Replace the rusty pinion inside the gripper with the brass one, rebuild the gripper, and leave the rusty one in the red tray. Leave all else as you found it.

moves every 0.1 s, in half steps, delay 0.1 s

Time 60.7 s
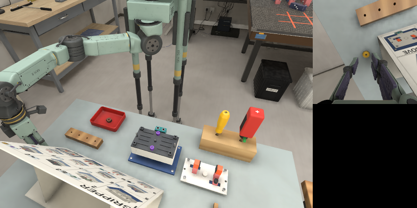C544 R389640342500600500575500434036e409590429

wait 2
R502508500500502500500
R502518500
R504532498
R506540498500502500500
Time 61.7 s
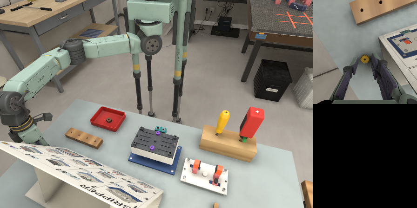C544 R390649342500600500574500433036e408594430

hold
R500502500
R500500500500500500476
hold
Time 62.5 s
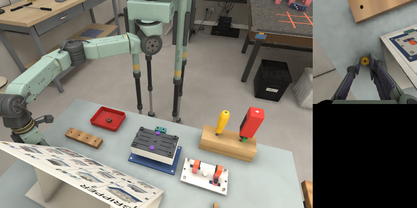C544 R390651342500600500574500433022e408595430

hold
hold
hold
hold
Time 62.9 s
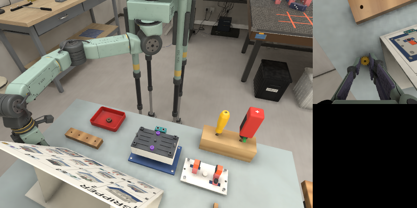C544 R390651342500600500574500433021e408595430

R500494500
R500486500
R502470506
R507452515
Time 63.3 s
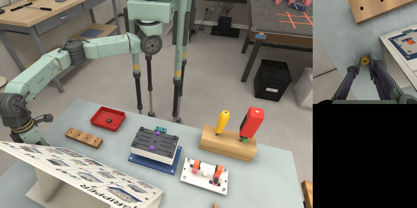C544 R390649342500600500574500433021e408595430

R518436531
R531430544
R551434542
R570442531
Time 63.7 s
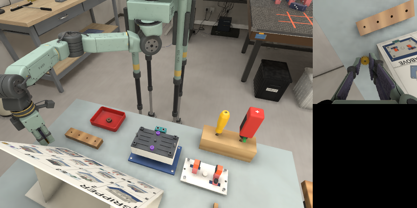C544 R394636348499600499574500433021e406589437

R592454510502500498500
R603464495
R609468483
R610470481
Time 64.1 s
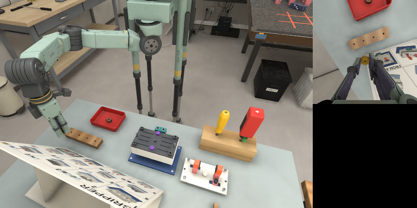C544 R413627350499600500574500433021e406583439

R610470481
R609470483
R609470483
R607470483
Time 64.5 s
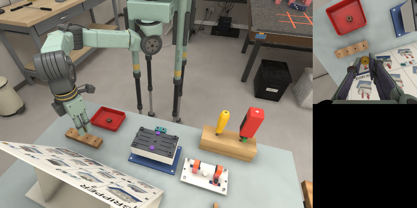C544 R436621347499600500574500433021e410579432

R609468483500498498500
R607470483
R609478483
R607490483
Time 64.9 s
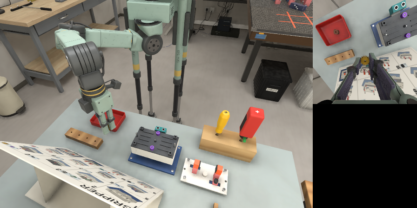C544 R458615343500600500574500433021e416574423

R610504481
R606516481
R601522483
R595522484
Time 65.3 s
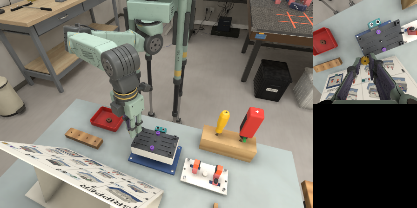C544 R481616340500600500574500433021e426572411

R573518489
R547510493
R520504495
R506502498
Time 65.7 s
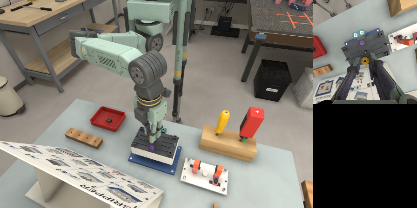C544 R494619338500600500574500433021e433573403

R500500500
hold
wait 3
R504506504500498500500
R509512511
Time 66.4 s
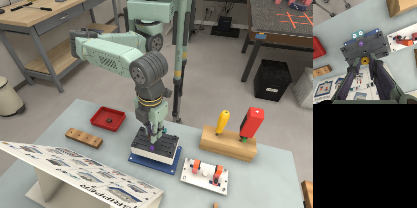C544 R494619338500600500574500433021e434573403

R511522513
R509526511500498500500
R504528506
R502526502
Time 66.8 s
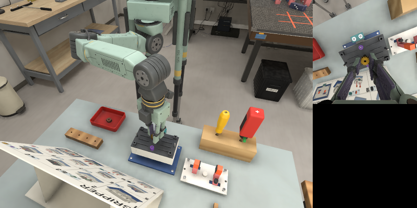C544 R496623340500600500575500434021e433575403

R500520500
R500516500
R500512502
R500510502
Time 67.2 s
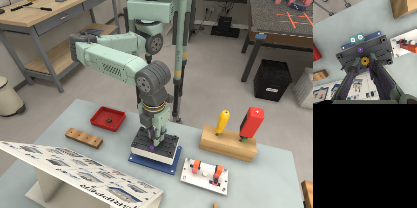C544 R496628340500600500576500434021e432577403

hold
hold
hold
R500502498
hold
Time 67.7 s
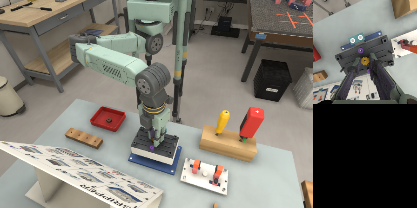C544 R496629340500600500576500434021e432577403

hold
hold
R500502500500500500510
hold
hold
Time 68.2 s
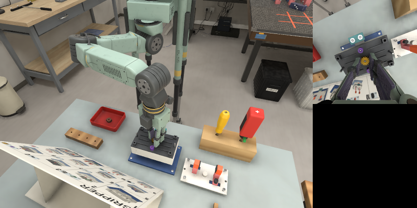C544 R496629340500600500576500434022e432577403

hold
hold
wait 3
R500486498500500500504
R504472498500504500540
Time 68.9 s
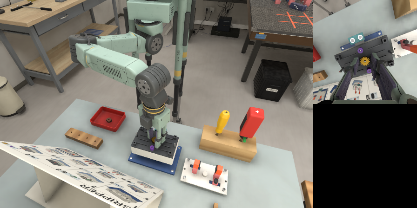C544 R496629340500600500576500434032e432578403

R513460493500512500540
R525458490500520500540
R537466481500530500540
R546480479500536500540
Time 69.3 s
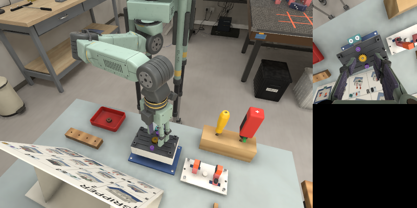C544 R499622339500600500570500429052e435574402

R548488475500540500540
R546494473500540502536
R548496469500540500500
R548500469498540500500
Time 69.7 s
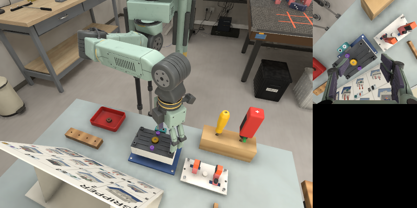C544 R508619334500600501548501412087e445571396

R546504471498540500500
R546506473498540500500
R546512473500540500500
R546516473500540500500
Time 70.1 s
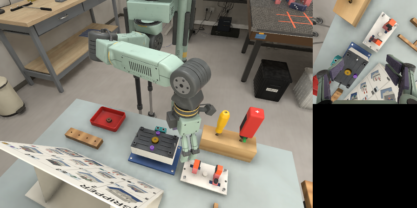C544 R518620328500600500521500402105e455570391

R546522475498540500500
R546522475498540500500
R546522475498540500500
R546522475500538500500
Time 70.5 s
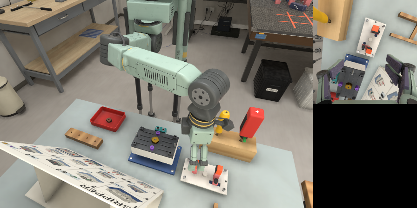C544 R527623322500600500492500400105e465572387

R542528479498530500500
R537530483498524500500
R527528488
R519522493
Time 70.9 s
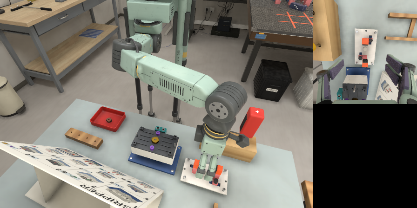C544 R536629318499600500469500405105e475575383

R508512497
hold
R500498500500502500500
hold
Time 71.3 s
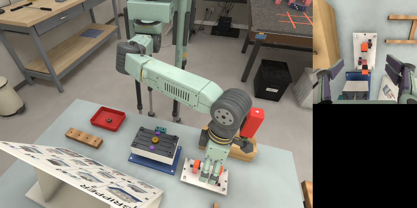C544 R539632317500600500468500405105e477576382

hold
hold
hold
R500516500
R500534500
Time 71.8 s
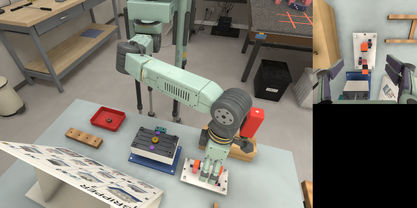C544 R539632317499600500467500406105e477576383

R500558500
R500572500500498498490
R500572500
R500560500
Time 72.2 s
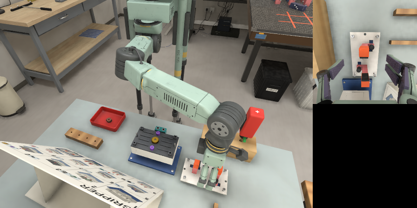C544 R539644317500600500468500405104e476581381

R500538500
R500526500
hold
R500504500
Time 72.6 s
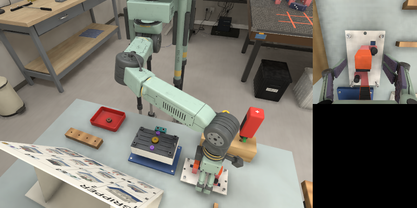C544 R539652317500600500468500405095e475586381

hold
hold
R500500500500500500483
hold
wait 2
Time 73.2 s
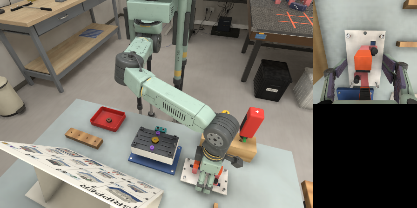C544 R539652317500600500468500405088e475586381

hold
hold
hold
hold
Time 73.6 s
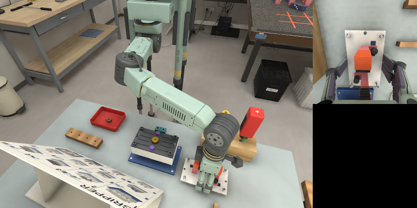C544 R539652317500600500468500405087e475586381

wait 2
R500496500
R500490500
R500478500
R500468500
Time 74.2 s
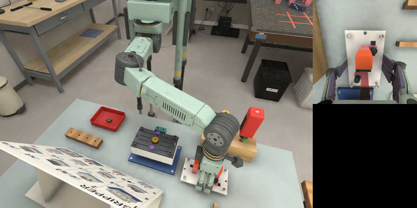C544 R539651317500600500468500405087e475585381

R500466500
R500468502
R496456506
R489436511
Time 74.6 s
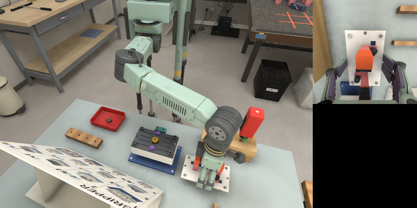C544 R539645317500600500468500405087e475583381

R481416519
R474408526
R464408528
R454418531
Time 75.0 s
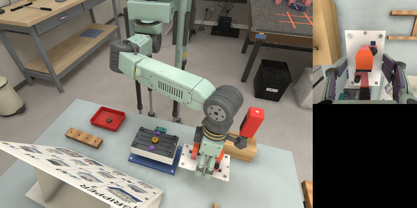C544 R535630321500600500468500405087e471574384

R436438534
R419458535
R407476538
R405488542
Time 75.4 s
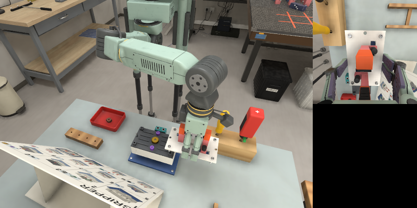C544 R523616327500600499468500405087e459567391

R405502546e413506546
R411510544e415526542
R425522535
R446528526
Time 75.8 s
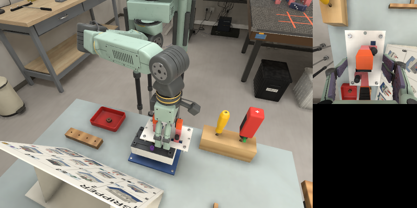C544 R504616336500600499468500405087e441567400

R471530514
R488526505
R496520502
R500510500
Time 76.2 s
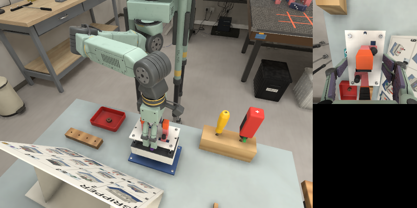C544 R496621340500600500468500405087e434571404

hold
R500500500
hold
hold
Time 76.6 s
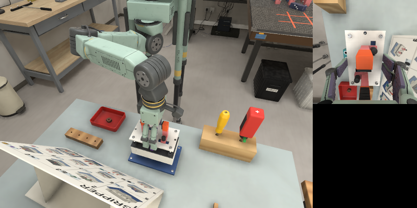C544 R496623340500600500468500405087e434571404

R502500500
R502504500
R500506500
R500508500
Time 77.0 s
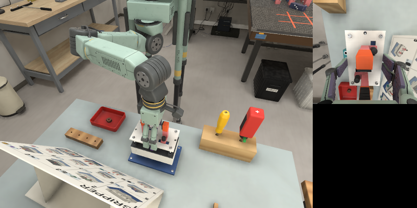C544 R496624340500600500468500405087e434572404

R500508500
R500508500
R500510500
R500510500
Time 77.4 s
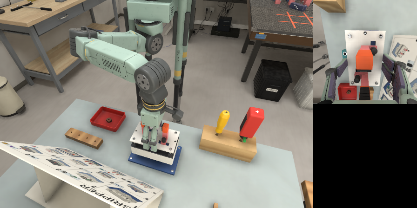C544 R496626340500600500468500405087e433572404

R500510500
R500510500
hold
hold
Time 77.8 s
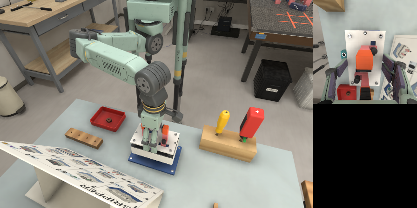C544 R496627340500600500468500405087e433573404

hold
R500500500
R500496500
hold
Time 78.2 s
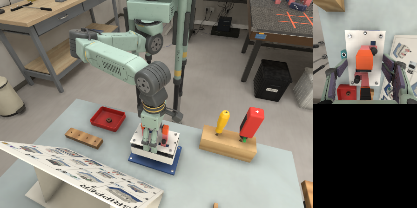C544 R496627340500600500468500405087e433573404

R498498498
R498498498
hold
R502498502
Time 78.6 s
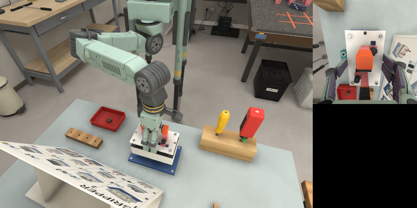C544 R496627339500600500468501405087e433573404

R502498506
hold
hold
R500500498
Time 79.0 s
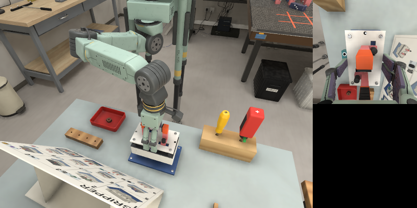C544 R496627340500600500468500405087e433573404

hold
R500504498
R500506500
R500504500
